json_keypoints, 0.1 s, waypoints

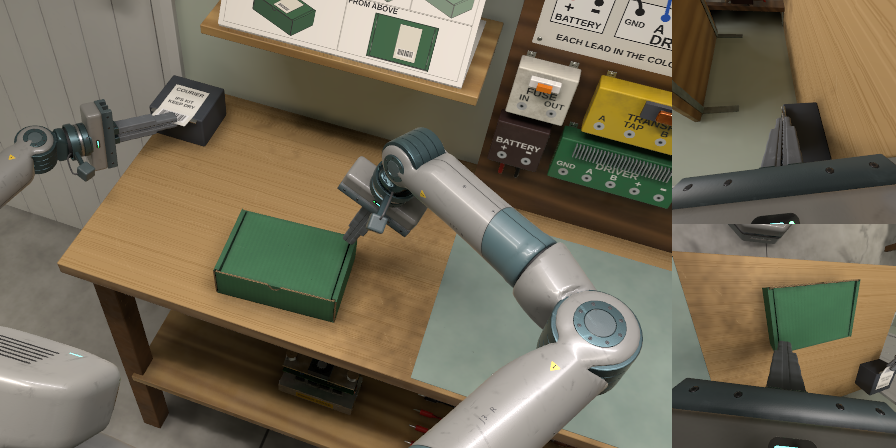R 670 -109 895, 11 32 -94, 15 93 33, 0. L 850 336 841, 76 -64 -13, -17 0 -98, 0. Base. Camera -79 -297 1869, 61 18 -78, 34 -94 5
{"right": {"points": [657.3, -147.7, 1008.0, 668.7, -118.7, 891.7, 671.7, -100.1, 898.3]}, "left": {"points": [759.5, 413.1, 856.7, 848.4, 336.1, 830.8, 851.9, 336.1, 850.8]}, "base": [0.0, 0.0, 0.000]}

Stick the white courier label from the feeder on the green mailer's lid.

{"right": {"points": [658.0, -148.0, 1007.7, 668.8, -118.4, 891.5, 671.9, -99.9, 898.2]}, "left": {"points": [753.2, 413.9, 860.5, 841.6, 336.6, 834.2, 845.2, 336.5, 853.9]}, "base": [0.0, 0.2, 0.000]}
